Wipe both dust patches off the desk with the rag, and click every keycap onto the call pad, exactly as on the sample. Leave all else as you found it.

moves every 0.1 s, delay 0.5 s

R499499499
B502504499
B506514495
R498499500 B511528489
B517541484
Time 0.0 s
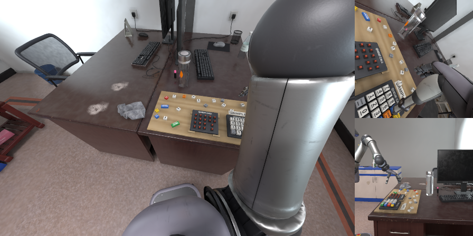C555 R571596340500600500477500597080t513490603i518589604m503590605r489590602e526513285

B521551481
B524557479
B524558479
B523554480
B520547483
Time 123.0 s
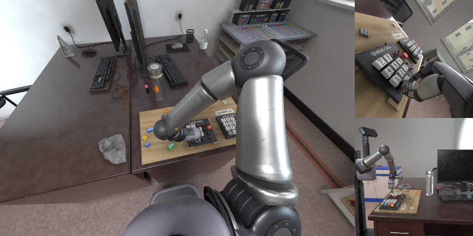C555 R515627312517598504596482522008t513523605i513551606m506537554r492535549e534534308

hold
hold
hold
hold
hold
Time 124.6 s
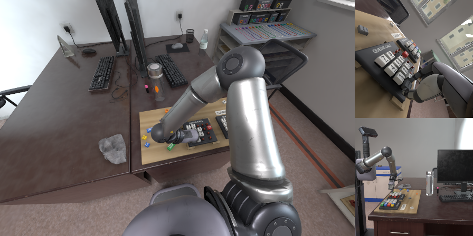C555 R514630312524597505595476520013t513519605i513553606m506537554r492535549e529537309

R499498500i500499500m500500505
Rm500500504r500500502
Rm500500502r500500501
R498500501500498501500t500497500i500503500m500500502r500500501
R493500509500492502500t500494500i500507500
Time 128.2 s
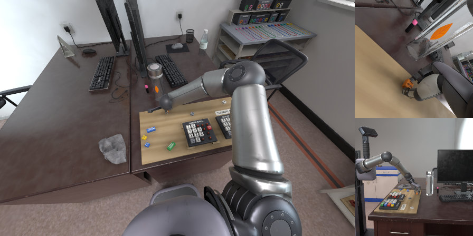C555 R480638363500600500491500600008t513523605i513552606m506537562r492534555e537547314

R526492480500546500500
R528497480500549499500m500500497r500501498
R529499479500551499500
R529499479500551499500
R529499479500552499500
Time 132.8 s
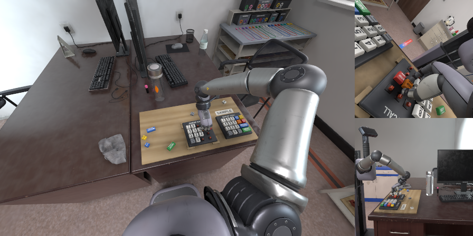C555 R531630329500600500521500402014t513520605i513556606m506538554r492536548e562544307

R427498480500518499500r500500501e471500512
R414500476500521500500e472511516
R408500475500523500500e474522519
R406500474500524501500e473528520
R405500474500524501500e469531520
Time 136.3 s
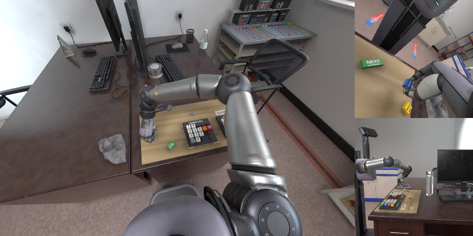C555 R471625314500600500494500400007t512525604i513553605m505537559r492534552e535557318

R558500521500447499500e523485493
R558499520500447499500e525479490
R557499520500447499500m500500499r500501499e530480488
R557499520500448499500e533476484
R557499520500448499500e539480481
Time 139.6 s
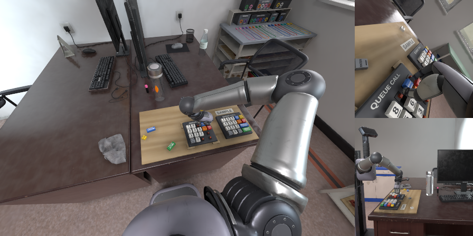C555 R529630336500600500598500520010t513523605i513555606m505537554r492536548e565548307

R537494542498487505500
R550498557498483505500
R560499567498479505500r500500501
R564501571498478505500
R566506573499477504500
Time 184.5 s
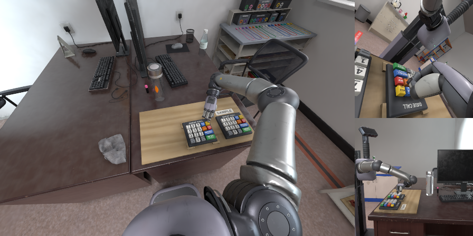C555 R536624337494594465461466414000t521540569i514543605m505536565r492534557e566563310

R500516501
R500523500
R500524499
R499518499i500499500
R499508499
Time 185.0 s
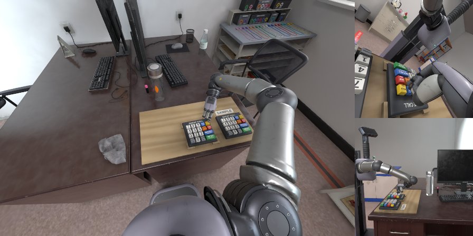C555 R536626338494594465462466414000t518538568i514541605m505536562r492534556e565565311

R500494499
R493486498
R481484495
R476487494
R480497494
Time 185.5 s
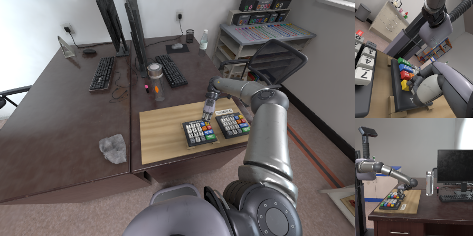C555 R536631340494594465462466414000t518537567i514540605m505536562r492534556e564567314

R489510497
R496521498
R498524499
R499518499
R499507499
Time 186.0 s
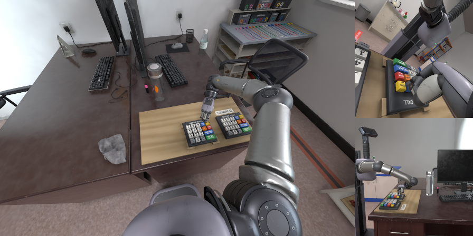C555 R531627337495594465462466414000t518537567i515540604m505536562r492534556e564564312

R500493500i500501500
R493486498i500502501
R481484495
R476488493
R480498494i500501500
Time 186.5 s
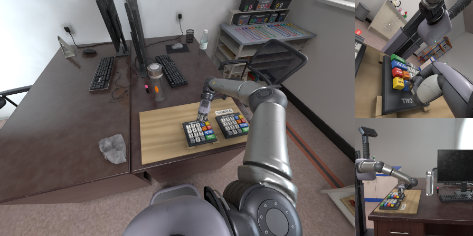C555 R529631338494594465462466414000t518537567i515539604m505536562r492534556e562567314

R489510497
R496522499
R499524499
R499518499i499500500
R499508499
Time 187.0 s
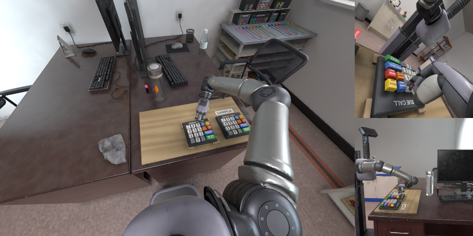C555 R525627336495594465461466414000t518537567i515540605m505536562r492534556e562564313

R500493500
R493486498i500502501
R481484495i499502501
R476488493
R480498494i500501500
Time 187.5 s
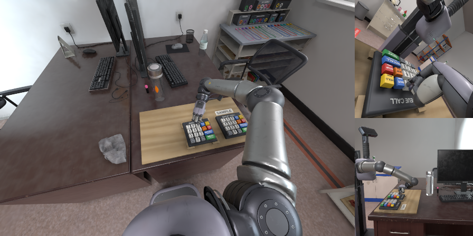C555 R523631336494594465462466414000t518537567i515538604m505536562r492534556e560566314

R489510497
R496522499
R499524499e497516503
R499518499i500501501e498513502
R499507499e502510501
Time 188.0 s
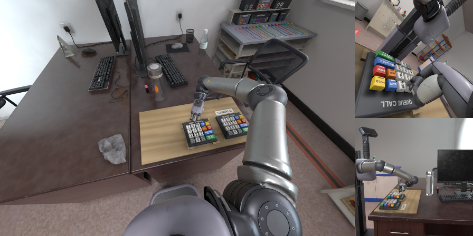C555 R518627334495594465462466414000t518537567i515540604m505536562r492534556e560563314

R500494499e508502497
R493487498i499503501
R481485495
R476488493
R480497494
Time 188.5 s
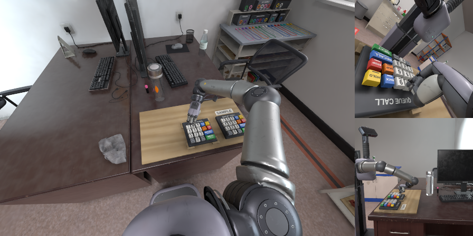C555 R517631335494594465462466414000t518537567i515538604m505536562r492534556e558566315

R489510497i500499500
R496521499
R499524499
R499518499
R499508499
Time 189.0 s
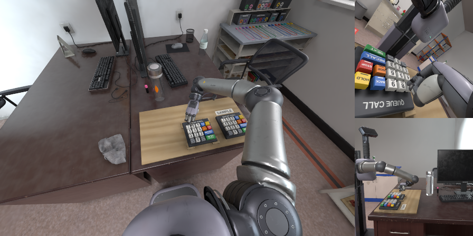C555 R513627333494594465462466414000t518537567i514541605m505536562r492534556e559565314

R500494500i500499500
R501486493
R504484481
R504488475
R504498479
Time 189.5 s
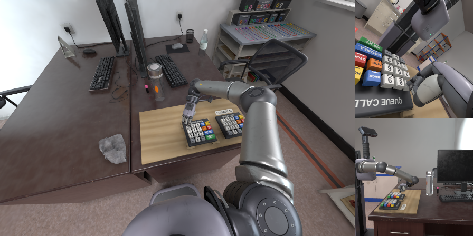C555 R510631334494594465462466414000t518537567i514541605m505536562r492534556e557568316

R502510489
R500521496
R500524498
R499518499
R500508499i500502501
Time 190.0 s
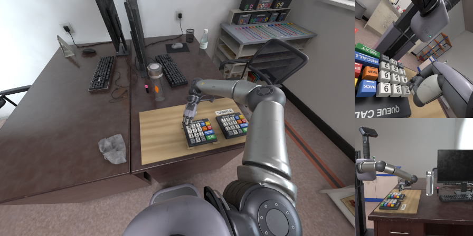C555 R512627328494594465461466414000t518537567i515539604m505536562r492534556e563564312

R500494500i500502501
R500487499
R499486499i500502501
R499488498i499501500
hold
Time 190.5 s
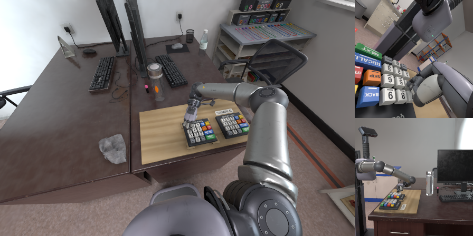C555 R512631327494594465462466414000t518537567i515538604m505536562r492534556e562566314

hold
Ri500499500
hold
R506498501i500499500
R518497504
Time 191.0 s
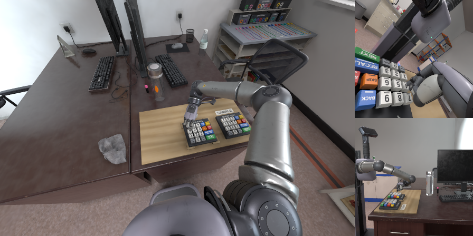C555 R512627326494594465462466414000t518537567i514541605m505536562r492534556e563563312

R523499505
R518504503
R509512501
R503522500
R500524500
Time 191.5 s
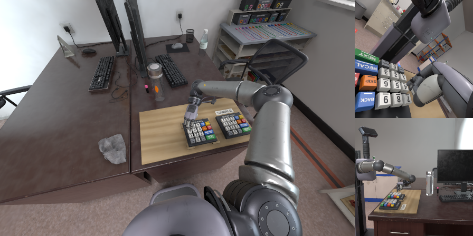C555 R513627326494594465461466414000t518537567i514540605m505536562r492534556e563563312

R500518499
R500507499
R500493499
R506486501
R518484503
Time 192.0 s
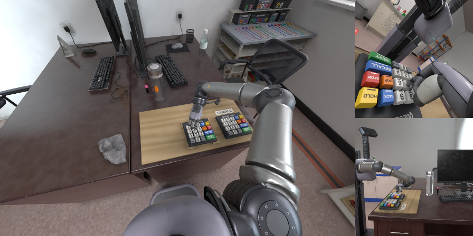C555 R518630328494593465462465414000t518537567i514541605m505536562r492534556e565565312

R522488504
R518498503
R510510501
R503522500
R500524499
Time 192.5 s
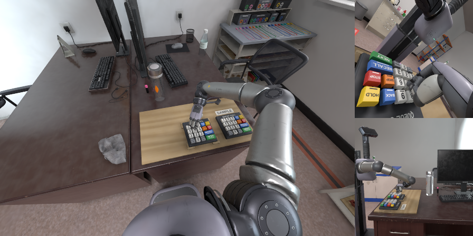C555 R520628328494594465462466414000t518537567i514540605m505536562r492534556e566564310

R499518499
R500507499
R500493500
R507486502
R518484504
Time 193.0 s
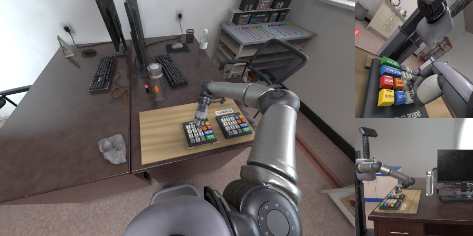C555 R525630329494593465462465414000t518537567i514541605m505536562r492534556e567566310

R522488504
R518498502
R509510501
R503521500
R500524500
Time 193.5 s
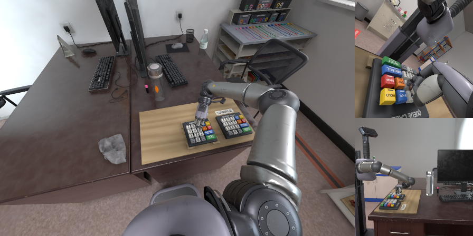C555 R526628330494594465461466414000t518537567i514540605m505536562r492534556e569564309

hold
R500507499
R500493499
R506486501
R518484503
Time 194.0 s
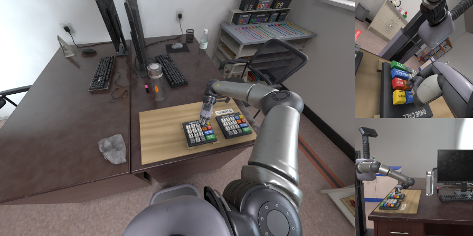C555 R531630331494593465462466414000t518537567i514541605m505536562r492534556e569566309

R522488504
R518498502
R510510501
R503521500
R500524500
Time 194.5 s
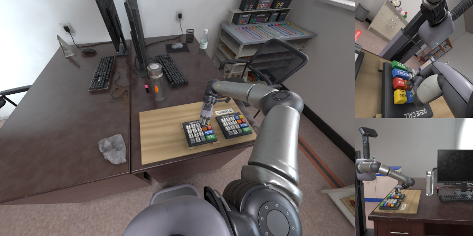C555 R533628331494594465462466414000t518537567i514540605m505536562r492534556e570564308

R499518500
R499507500
R499493500
R497486493
R494484479
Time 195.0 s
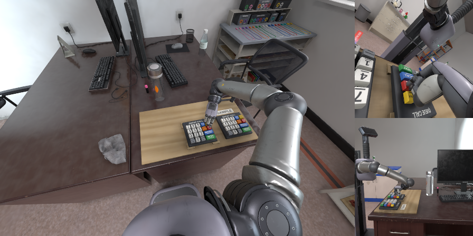C555 R537630332494593465462465414000t518537567i514541605m505536562r492534556e571566308

R492488473
R494497477
R496510487
R498521495
R499524498
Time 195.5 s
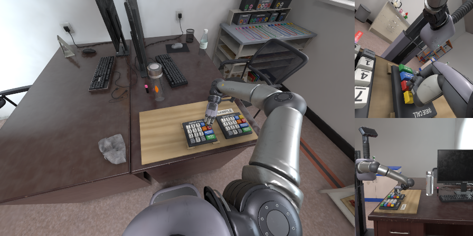C555 R537628330494594465462466414000t518537567i514540605m505536562r492534556e573564306

R500518499
R500508499
R500493500
R490486498
R472484493
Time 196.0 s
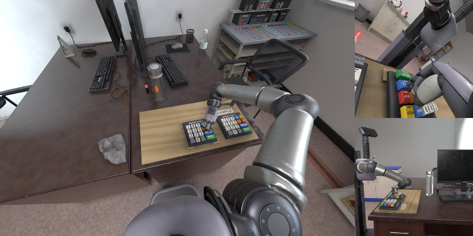C555 R535630325494594465462466414000t518537567i514540605m505536562r492534556e575564305

R464488491
R470498492
R484510496
R494522498
R498524499
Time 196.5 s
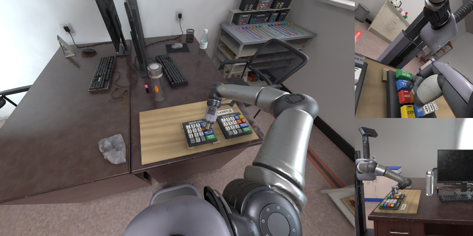C555 R533628325494594465461466414000t518537567i514540605m505536562r492534556e575563304

R499518499
R499507499
R499493500e505501497
R500486500e507498495
R499486500500500500500i500501500
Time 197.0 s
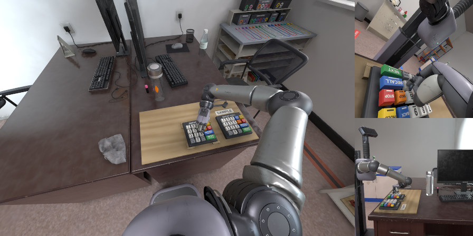C555 R526630323494593465462466414000t518537567i514540605m505536562r492534556e572564307

R500488499
hold
hold
Ri500501500
hold
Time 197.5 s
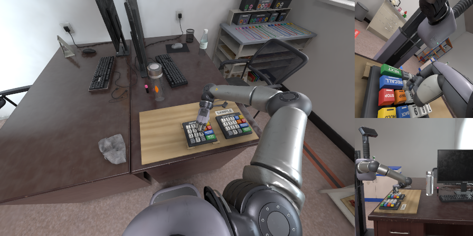C555 R526628323494594465461466414000t518537567i515540604m505536562r492534556e573563306

R492499498i500501500
R480498495i500501500
R475500494
R480503495i500501500
R489512497
R496522498
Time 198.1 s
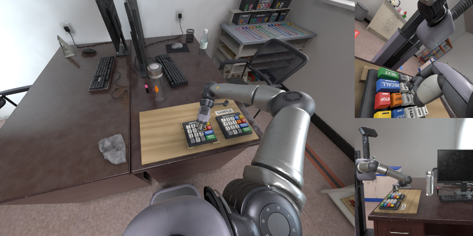C555 R526627323494593465462466414000t518537567i515538604m505536562r492534556e574563306

R499525499i500501500
hold
R500507499
R500493499
R493486498i499502501
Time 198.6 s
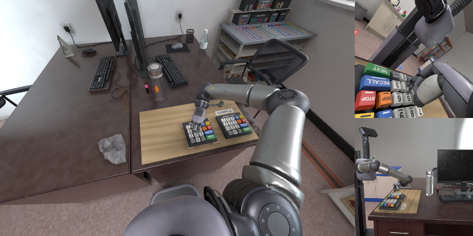C555 R520628322494594465462466414000t518537567i515537604m505536562r492534556e570564308

R481484495
R476488493i499504501
R480498494
R489510497i500502501
R496521499i500501501
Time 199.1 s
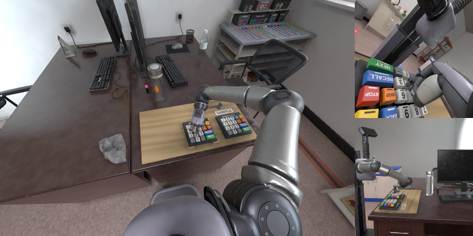C555 R520630322494594465462466414000t518537568i515537604m505536562r492534556e570564309

R499524499
R499518499
R500507499i499502501
R500493500i499502501
R501486494
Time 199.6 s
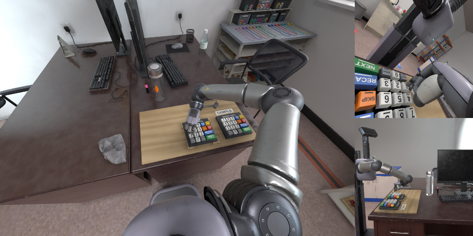C555 R513628320494593465462466414000t518537567i515540604m505536562r492534556e567563310

R503484481
R504488475
R504498479i500501500
R502510489i500499500
R500522496i500501500
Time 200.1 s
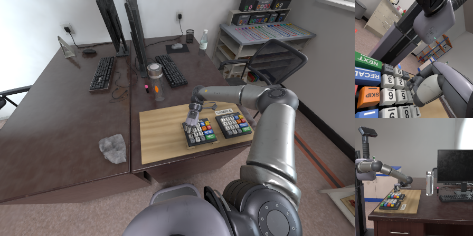C555 R513630321494593465462465414000t518537567i514540605m505536562r492534556e567564311

R499524499i500501500
R499518499
R500508500
R500494500i500500501
R507486502
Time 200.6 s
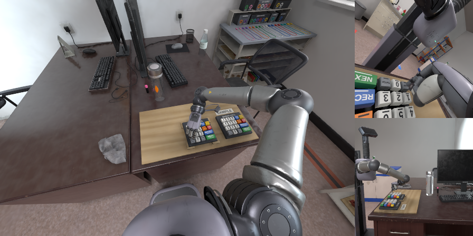C555 R515628314494594465462466414000t518537567i515539604m505536562r492534556e572563307

R518485503i500499500
R522488504i500501500
R518498502
R510510502
R503521501
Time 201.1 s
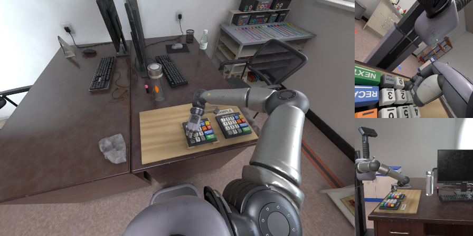C555 R515630314494593465462465414000t518537567i515540605m505536562r492534556e572563307

R500524500i500501500
R500518499
R500507499i499500500
R500493500i499503501
R506486501
